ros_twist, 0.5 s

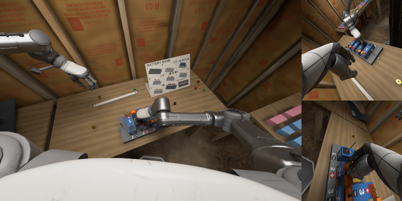R 384 83 127, 0 -1 -100, 3 100 -1, 14, tips 16 35 134, 26 69 135, 6 61 134, -11 46 60. L 485 401 332, 0 -1 -100, -3 100 -1, 28, tips 15 -29 134, 26 -73 136, 7 -72 135, -11 -43 71. Base. Head 5 55. Camera 129 9 761, 57 5 -82, 9 -100 0

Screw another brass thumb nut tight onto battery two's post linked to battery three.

right_twist: {linear: {x: 0.001, y: 0.000, z: 0.000}, angular: {x: 0.01, y: 0.00, z: -1.84}}
right_gripper: {position: 0.000}
right_thumb: {thumb_x: 0.005, thumb_y: 0.037, thumb_z: -0.018}
right_index: {index_x: -0.003, index_y: -0.019, index_z: -0.007}
right_middle: {middle_x: -0.001, middle_y: -0.017, middle_z: -0.009}
right_ring: {ring_x: 0.000, ring_y: 0.000, ring_z: 0.000}
left_twist: {linear: {x: -0.001, y: 0.000, z: 0.000}, angular: {x: 0.00, y: 0.00, z: 0.00}}
left_gripper: {position: 0.028}
left_thumb: {thumb_x: 0.000, thumb_y: 0.000, thumb_z: 0.000}
left_index: {index_x: 0.000, index_y: 0.000, index_z: 0.000}
left_middle: {middle_x: 0.000, middle_y: 0.000, middle_z: 0.000}
left_ring: {ring_x: 0.000, ring_y: 0.000, ring_z: 0.000}
cmd_vel: {linear: {x: 0.000, y: 0.000}, angular: {z: 0.000}}
head: {pan: 0.00, tilt: 0.00}
